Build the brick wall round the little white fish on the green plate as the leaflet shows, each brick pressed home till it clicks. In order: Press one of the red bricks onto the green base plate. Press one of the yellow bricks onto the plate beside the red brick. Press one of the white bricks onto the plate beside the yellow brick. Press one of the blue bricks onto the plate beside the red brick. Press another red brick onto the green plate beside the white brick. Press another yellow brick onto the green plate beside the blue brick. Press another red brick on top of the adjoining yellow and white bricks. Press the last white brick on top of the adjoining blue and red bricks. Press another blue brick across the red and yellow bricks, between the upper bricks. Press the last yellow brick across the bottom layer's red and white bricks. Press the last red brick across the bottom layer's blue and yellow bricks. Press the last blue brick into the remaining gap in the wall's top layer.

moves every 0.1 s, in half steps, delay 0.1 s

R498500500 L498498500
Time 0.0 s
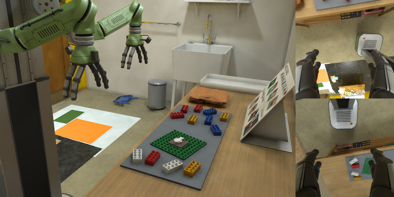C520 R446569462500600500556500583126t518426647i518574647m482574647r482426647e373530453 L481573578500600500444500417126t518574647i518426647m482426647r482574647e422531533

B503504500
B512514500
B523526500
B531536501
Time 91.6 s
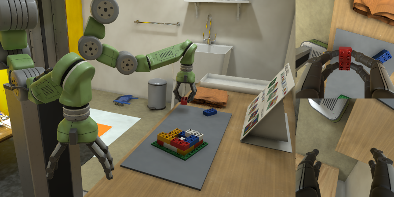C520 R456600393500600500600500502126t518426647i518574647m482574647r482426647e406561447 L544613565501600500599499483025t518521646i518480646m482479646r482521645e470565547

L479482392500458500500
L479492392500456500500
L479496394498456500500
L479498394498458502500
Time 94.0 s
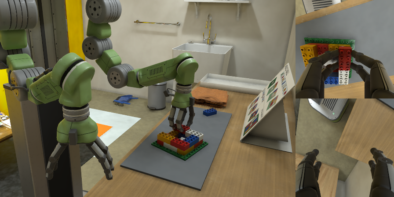C520 R455600393500600500600500502126t518426647i518574647m482574647r482426647e406561447 L532617493500600500566500575025t518521646i518480646m482479646r482520645e468576531

L496520504e494508504
L494530504500500500500
L492536506
L494534506
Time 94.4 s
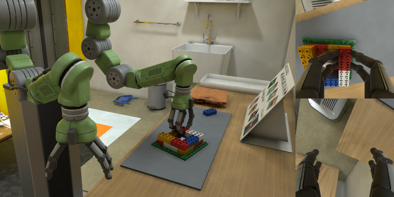C520 R455600393500600500600500502126t518426647i518574647m482574647r482426647e406561447 L532619493501600500566499575025t518521645i518480645m482480645r482520645e468577531

L492532506
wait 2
L494522504t500487495i500520493m500519493r500481493
L496514504t500499500i500501500m500501500r500499500
L498506504t500501500i500499500m500499500r500500501
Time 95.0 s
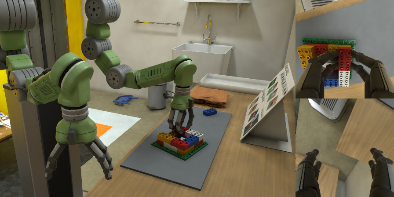C520 R455600393500600500600500502126t518426647i518574647m482574647r482426647e406561447 L532619493501600500566499575026t518522645i518480645m482480645r482521645e468577531

L500498502t500501500i500499500m500499500r500501500
L500482502t500501500i500499500m500499500r500501500
L500468506500498500500t500502500i500498500m500498500r500502500
L510460520500488500500t500507500i500492500m500493500r500506500
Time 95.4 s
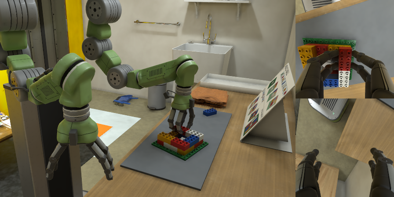C520 R456600393500600500600500502126t518426647i518574647m482574647r482426647e406561447 L532618493500600500566500575030t518524645i518478646m482477646r482523646e468576531

Re500502500 L524460540500476500500t500506501i500492501m500493501r500506501e514472504
L545472563500462500500r500505501e522476510
L559486585500452500500
L567496595500448500500t500501500r500502500
